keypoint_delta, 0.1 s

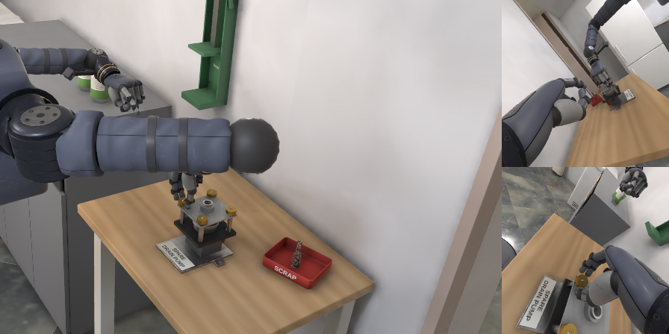R -60 826 1248, 0 100 0, -53 0 85, 27, tips 15 26 124, 23 68 125, 7 68 125, -10 40 66, -21 39 60. L -231 758 1515, 43 77 -47, -52 64 57, 0, tips 32 -78 95, 29 -109 121, 6 -40 64, -10 -38 59, -22 -37 55. Camera 958, 6 50 86, 99 -12 0

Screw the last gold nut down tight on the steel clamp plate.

R501500500502500502496500498t500500500i500500500r500500499l500500500 L500500500t500499499i500500501m500500500r500500500l500500500
